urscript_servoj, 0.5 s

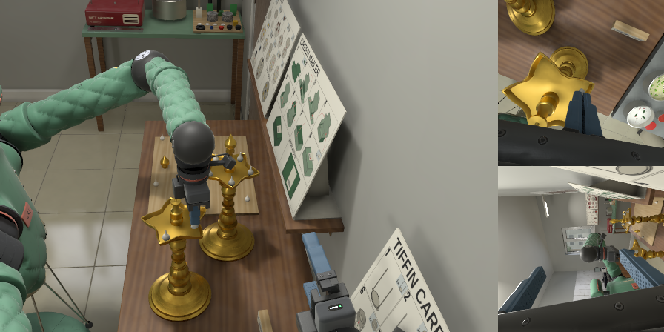R joints 127 79 -97 63 0 97 -160, 624 -750 534, 15 99 7, 17 4 -99, 110. L joints 117 -8 -81 83 115 -97 -88, 542 -374 322, 0 1 -100, -6 -100 -1, 1. Torso joints 466. Camera 338 -1176 1087, 31 74 -59, 94 -34 5
servoj([2.2195, 1.3873, -1.6954, 1.0996, -0.0013, 1.6999, -2.7875]) # right
rq_move(0) # right
servoj([2.0333, -0.1448, -1.4146, 1.4488, 2.0073, -1.7012, -1.5420]) # left
rq_move(252) # left
set_torso([0.466])

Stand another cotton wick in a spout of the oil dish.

servoj([2.0098, -0.1410, -1.4277, 1.4760, 1.9886, -1.6827, -1.5199]) # left
rq_move(254) # left
